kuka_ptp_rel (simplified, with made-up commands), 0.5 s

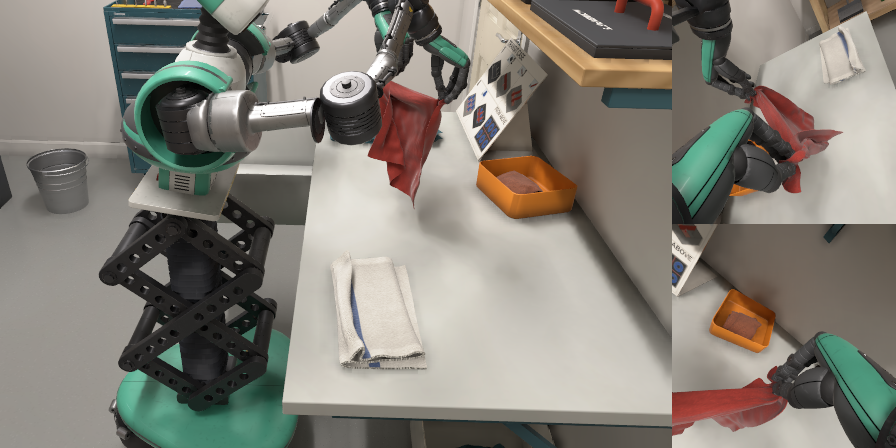R joints 107 13 -71 86 63 -96 62, 554 50 1110, -2 0 -100, 100 8 -2, 0, tips 15 41 125, 22 52 126, 7 51 126, -13 47 122, -28 49 110. L joints 79 64 -36 114 106 -90 -12, 434 202 1111, -1 0 -100, -46 89 0, 1, tips 14 -36 124, 22 -52 126, 5 -51 127, -13 -47 122, -28 -49 109. Torso joints 220. Base. Camera 334 -1205 1520, -1 86 -51, 100 2 2

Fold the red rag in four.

R: PTP_REL {A1 -0.48, A2 -0.91, A3 -0.53, A4 -3.12, A5 -0.24, A6 1.41, A7 -1.75}
L: PTP_REL {A1 0.14, A2 -1.77, A3 -1.20, A4 -2.57, A5 -1.26, A6 -0.39, A7 -1.14}
L: GRIP(0.0)
SET_base({forward -94.2, left -8.0, turn_left -0.03})
